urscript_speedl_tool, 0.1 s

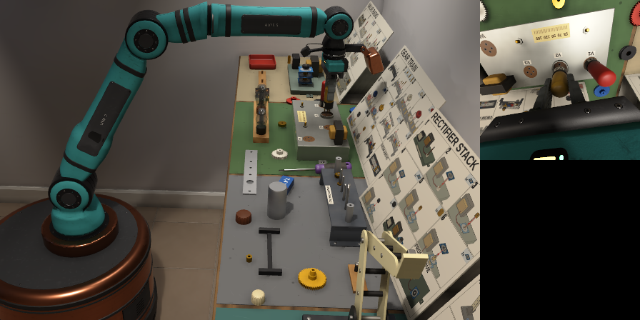R 288 659 1512, 0 100 0, -5 0 100, 29. Camera 1626, 1 51 86, 100 -1 0

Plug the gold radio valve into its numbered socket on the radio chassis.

speedl(in_tool([-0.003, -0.008, 0.029, 0.00, 0.00, 0.00]), a=5)
rq_move(255)
